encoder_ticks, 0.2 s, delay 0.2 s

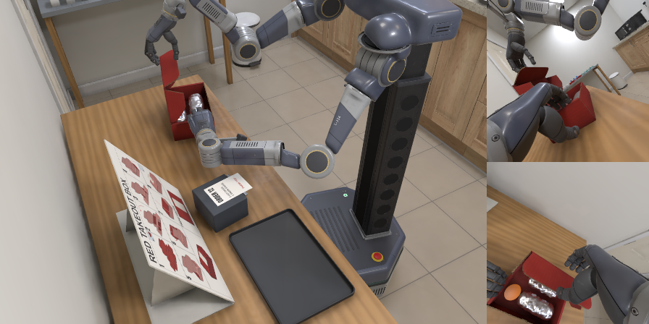R joints 2 71 -9 68 7 -108 7, 632 -166 260, -10 -1 -99, 99 2 -10, 46, tips 15 16 125, 21 77 125, 4 77 125, -12 78 122, -27 80 109. L joints 23 47 -58 55 120 -66 -91, 544 -33 61, 4 -68 -73, -3 73 -68, 50, tips 15 -15 125, 21 -80 125, 4 -80 125, -12 -80 122, -27 -82 109. Torso joints 586. Base. Camera 579 1101 916, -10 -73 -67, -98 19 -6
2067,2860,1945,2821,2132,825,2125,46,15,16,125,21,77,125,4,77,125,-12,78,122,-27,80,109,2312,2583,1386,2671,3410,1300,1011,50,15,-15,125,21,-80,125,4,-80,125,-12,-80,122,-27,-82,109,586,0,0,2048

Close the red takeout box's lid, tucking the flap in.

2053,2978,1950,2546,2142,868,2103,46,15,16,125,21,77,126,4,77,126,-12,78,122,-27,80,109,2313,2584,1380,2669,3402,1302,1018,35,15,-15,125,21,-80,125,4,-68,123,-12,-81,122,-27,-83,109,585,0,0,2048
